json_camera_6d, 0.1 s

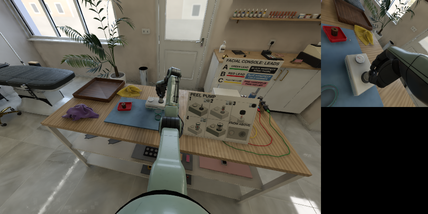R 5 -95 932, 0 75 66, -48 -58 65, 20, tips 20 36 148, 31 75 150, 8 76 150, -13 48 73. Camera 691, 0 -75 -66
{"arm": {"position": [0.005, -0.095, 0.932], "rotation": [-0.875, 0.319, -0.365, -0.485, -0.581, 0.654], "gripper": 0.020, "thumb": [0.020, 0.036, 0.148], "index": [0.031, 0.075, 0.150], "middle": [0.008, 0.076, 0.150], "ring": [-0.013, 0.048, 0.073]}}

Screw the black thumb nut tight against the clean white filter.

{"arm": {"position": [0.005, -0.095, 0.932], "rotation": [-0.970, 0.158, -0.183, -0.242, -0.645, 0.725], "gripper": 0.005, "thumb": [0.021, 0.050, 0.144], "index": [0.030, 0.067, 0.148], "middle": [0.007, 0.069, 0.147], "ring": [-0.013, 0.049, 0.070]}}
